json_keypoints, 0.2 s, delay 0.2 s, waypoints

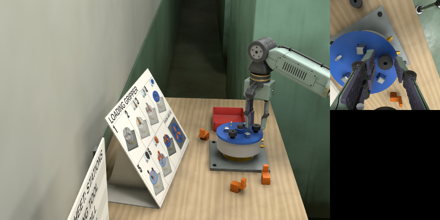R 545 263 991, 0 0 -100, -98 19 0, 34. Base. Camera 291 1678 1656, 34 -85 -40, -93 -38 0
{"arm": {"points": [545.8, 263.0, 1111.5, 572.0, 257.6, 991.4, 519.0, 267.9, 991.5]}, "base": [0.0, 0.0, 0.000]}

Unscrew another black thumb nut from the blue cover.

{"arm": {"points": [546.8, 262.7, 1110.5, 566.3, 245.6, 990.2, 524.5, 280.0, 990.7]}, "base": [-0.1, 0.2, 0.000]}
